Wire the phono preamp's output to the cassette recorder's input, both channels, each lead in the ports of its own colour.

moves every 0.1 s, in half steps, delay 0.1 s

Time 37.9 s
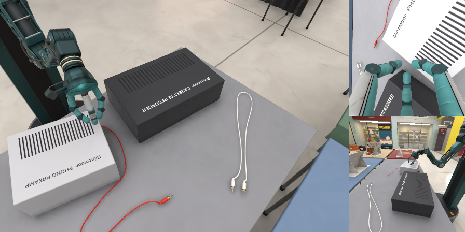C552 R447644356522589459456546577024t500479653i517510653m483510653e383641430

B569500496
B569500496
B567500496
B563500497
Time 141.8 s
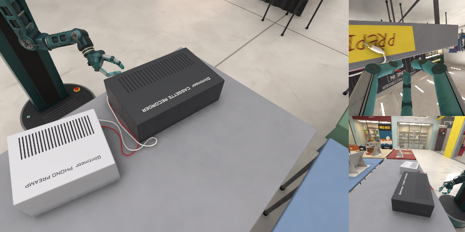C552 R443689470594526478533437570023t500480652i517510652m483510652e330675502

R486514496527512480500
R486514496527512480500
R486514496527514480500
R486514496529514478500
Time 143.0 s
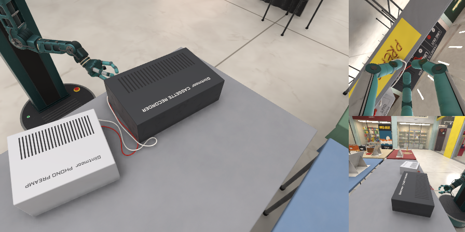C552 R434697466591500458505401510023t500480652i517510652m483510652e318675503

R490510495529514478500
R492510496529514478500
R492510496527512480500
R493508495527512480500
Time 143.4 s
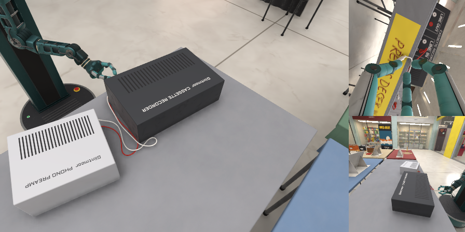C552 R432699465586497449489401489023t500480652i517510652m483510652e316675503

R496506495529512478500
R497506497530510480500
R497504497529510481500
R499504496527510480500
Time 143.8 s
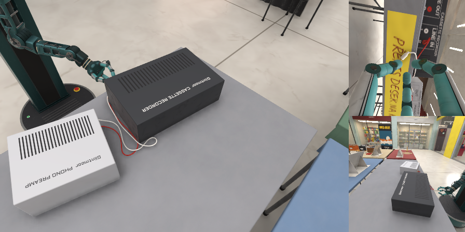C552 R431701464580496441473409470023t500480652i517510652m483510652e316675503

R510504487524510482500
R520502480518508487500
R516500484509504492500
hold
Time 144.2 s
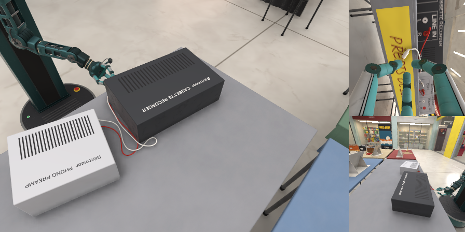C552 R433701461575497434459419457023t500480652i517510652m483510652e319675503

R500500500
hold
hold
hold
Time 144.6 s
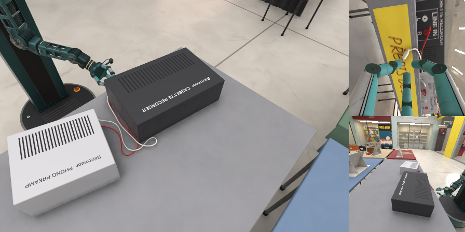C552 R433702460575497434458420456023t500480652i517510652m483510652e320675503

R501500502
hold
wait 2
R515500490501500502500
R530500477504502502500
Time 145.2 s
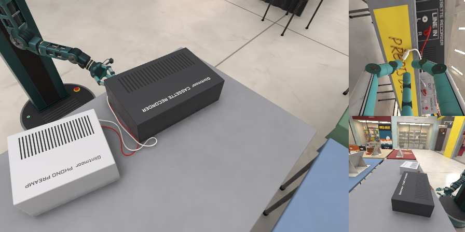C552 R434702461575497434458420456023t500480652i517510652m483510652e320675503

R537500469504504502500
R534500472503504500500
R526500478
R518500485
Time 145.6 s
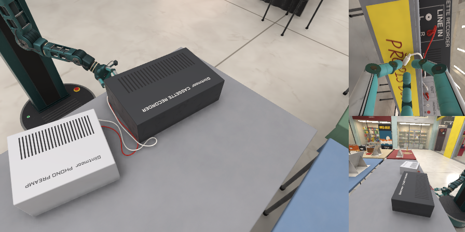C552 R440702455574499432458421455023t500480652i517510652m483510652e327675501

R512500490501500502500
R511498491
hold
hold
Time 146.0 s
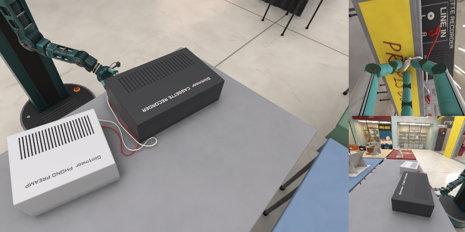C552 R444702452574499432458421455023t500480652i517510652m483510652e331674500

hold
Rt500505500i496498500m504498500
hold
Rt500505500i496498500m504498500
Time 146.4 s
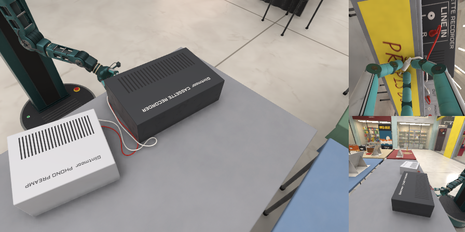C552 R444702452574500432458421455020t500482653i516509652m484509652e331674500

Rt500500499i496497500m499500500
Rt500513493i485491491m515491491
R502500499t500525485i471483478m529483478
R503500497t500533478i465480466m537479466
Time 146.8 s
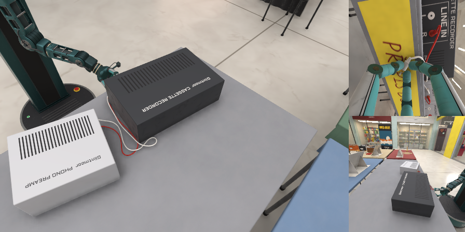C552 R444702452574500432458421455009t500484652i510506651m490506650e331674500

Rt500529481i471483474m528484475
R505500496t500529483i476486478m523486480
Rt500526485i480489483m519489485
R505500496t500522489i485491488m514492490
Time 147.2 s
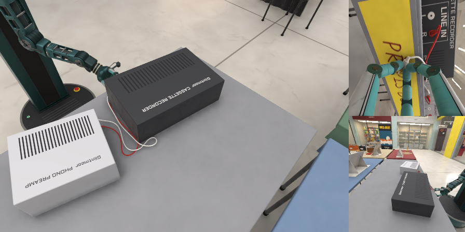C552 R444702452574500432458421455003t500482652i506503648m495503647e331674500

R506498500t500521490i486492490m513493491
R507494505t500522489i486492489m514492490
R506490510t500523488i485491488m515491489
R505484522
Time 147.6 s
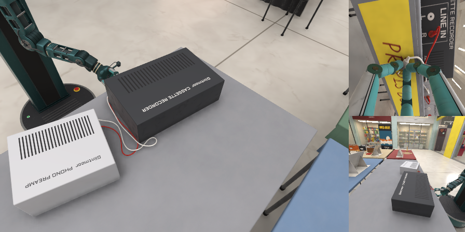C552 R444701453573500432458421455004t500482653i506503649m494503648e331674500

R504480533t500520490i486492490m513493491
R506480529t500508496i489494493m510494494
Rt500509495i488493492m511494493
Rt500495504i505503504m494504505
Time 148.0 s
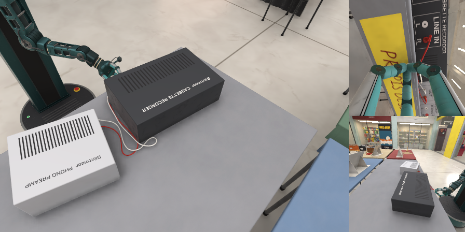C552 R445697459573500432458421455000t500492649i506503648m495503648e331674501

Rt500498503i502501504m497502505
Rt500500502
Rt500503500i498499501m502499501
Rt500504500i496498500m504498500
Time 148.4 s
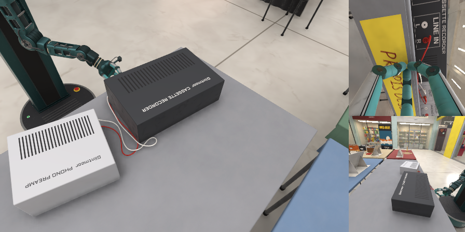C552 R445697459574500432458421455003t500490652i508505652m491505653e331674501

Rt500504501i496498500m504497500
R494500505t500494501i505503500m496503500
R479504512t500488499i510506499m490506499
R466508516t500488499i510506499m490506499
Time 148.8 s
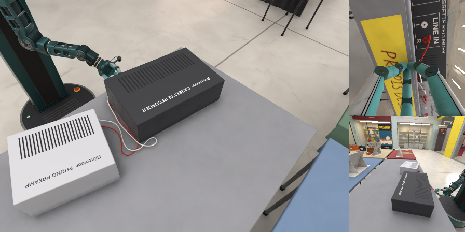C552 R444697459574500432458421455004t500489653i509505653m491505653e330675501

R463512513
R467514504
R476518494
R485514489
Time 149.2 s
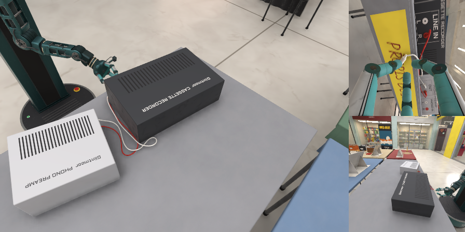C552 R437700461574500432458421455024t500479652i518510652m482510652e323675502

R492508491
R497502497
hold
hold
R514502488502502499500
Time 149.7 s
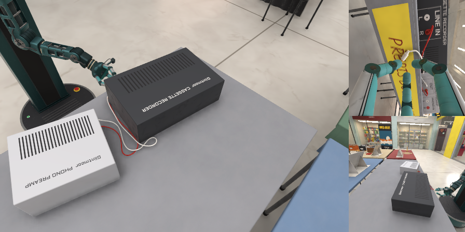C552 R435702460574500432458421455025t500479652i518510652m482510652e322675502

R526504478505502496500
R532504473506502495500
R531504474506502495500
R524502479
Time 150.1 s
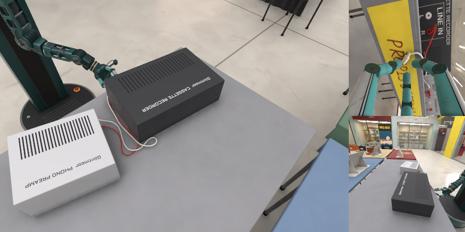C552 R440702456573500431456423454025t500479652i518510652m482510652e327675501

R517500483
R512500490
R509500492
R506500495
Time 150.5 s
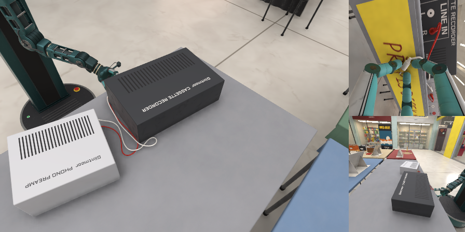C552 R444703452572500431454425453025t500479652i518510652m482510652e332674500

R505500493
hold
Ri501500500m499501500
R506498495t500499500
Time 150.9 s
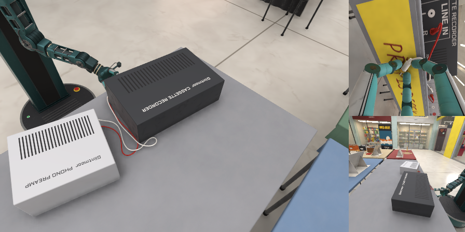C552 R444703452573500431455424453024t500480652i518510652m482510652e332674500

Rt500499501m499501501
R506498495500500500500t500501501i499499501m501499501
R505498496t500504501i497498501m503498501
R503498497t500505500m504498500
Rt500506500i495497500m505497500
Ri495497500m505497500
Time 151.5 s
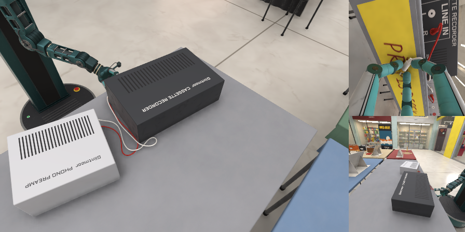C552 R444703452573500431455424452020t500483653i516509653m484509653e332674500

Rt500507497i492495496m508495496
R503500495t500519489i476486484m523487484
Rt500530479i465480469m534480470
Rt500534476i464479466m532481470
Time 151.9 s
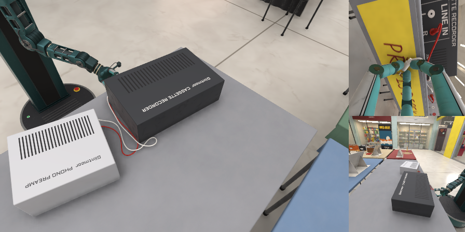C552 R444703452573500431455424452012t500484653i513507652m490506651e332674500

Rt500534477i469482470m531482470
Ri471483471
R502500499t500534477
R497500503
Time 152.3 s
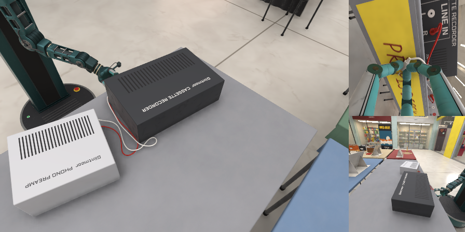C552 R444703452573500431455424452005t500483652i506504649m494504649e332674500

R490500506
R478496505
R467492499
R463486490
